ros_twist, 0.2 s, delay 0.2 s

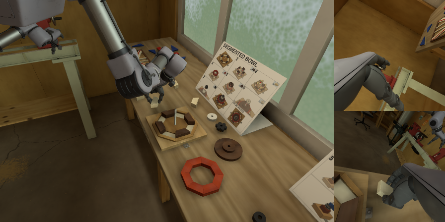R 276 -314 845, 0 -1 -100, -20 98 -1, 24, tips 15 27 124, 22 66 125, 5 66 125, -11 40 59, -27 38 54. L 400 339 1004, 37 52 -77, -87 -11 -48, 96, tips 15 12 123, 26 -105 124, 5 -106 125, -16 -106 122, -40 -102 103. Base. Camera -474 -651 1461, 72 26 -64, 34 -94 -1

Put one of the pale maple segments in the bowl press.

right_twist: {linear: {x: -0.135, y: -0.095, z: 0.009}, angular: {x: 0.01, y: -0.02, z: -0.44}}
right_gripper: {position: 0.010}
right_thumb: {thumb_x: 0.000, thumb_y: 0.000, thumb_z: 0.000}
right_index: {index_x: 0.000, index_y: 0.000, index_z: 0.000}
right_middle: {middle_x: 0.000, middle_y: 0.000, middle_z: 0.000}
right_ring: {ring_x: 0.000, ring_y: 0.000, ring_z: 0.000}
right_little: {little_x: -0.001, little_y: 0.005, little_z: -0.008}
left_twist: {linear: {x: 0.000, y: 0.000, z: 0.000}, angular: {x: 0.00, y: 0.00, z: 0.00}}
left_gripper: {position: 0.096}
left_thumb: {thumb_x: 0.000, thumb_y: 0.000, thumb_z: 0.000}
left_index: {index_x: 0.000, index_y: 0.000, index_z: 0.000}
left_middle: {middle_x: 0.000, middle_y: 0.000, middle_z: 0.000}
left_ring: {ring_x: 0.000, ring_y: 0.000, ring_z: 0.000}
left_little: {little_x: 0.000, little_y: 0.000, little_z: 0.000}
cmd_vel: {linear: {x: 0.000, y: 0.000}, angular: {z: 0.00}}
